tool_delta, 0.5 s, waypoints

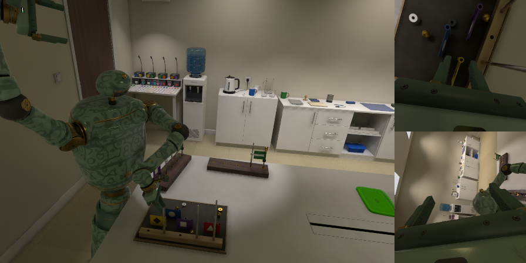R -451 7 872, 76 21 61, 19 84 -52, 110. L -137 785 886, 43 90 0, -1 0 -100, 37. Base. Camera 901, 1 40 92, 100 -3 0

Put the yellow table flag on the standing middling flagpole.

R500500501 L487506525499500500500 B500500500
